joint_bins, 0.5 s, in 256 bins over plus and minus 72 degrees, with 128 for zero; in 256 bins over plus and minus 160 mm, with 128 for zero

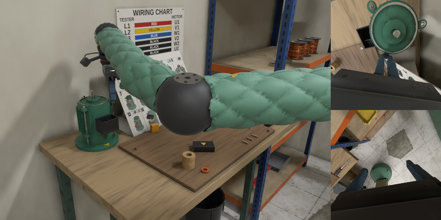R joints 86 53 -61 112 -82 115 -119, 686 -276 1133, 0 0 -100, 0 -100 0, 110. L joints 51 86 -41 81 86 -98 84, 628 876 974, 0 0 -100, 100 1 0, 10. Torso joints 583. Base. Camera -301 958 1296, 89 -27 -38, -29 -96 0

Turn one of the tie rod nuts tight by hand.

128 128 128 128 128 128 128 255 126 128 130 128 128 128 117 56 128 128 128 128
